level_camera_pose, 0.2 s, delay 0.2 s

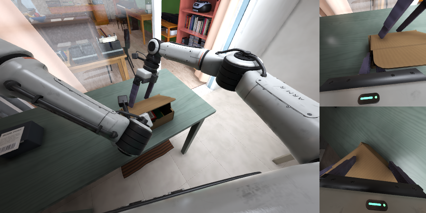R -106 398 392, -36 89 -28, 42 43 80, 128. L -137 400 256, -32 73 60, 86 -4 51, 16. Base. Head -12 49. Camera 1299, 0 75 66, 100 0 0
R474600348464589472542543580128 L466600314468573560586496551016 B500500500 E500500

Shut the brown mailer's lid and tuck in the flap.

R474601347464589473542542581127 L467595310469575558586497550016
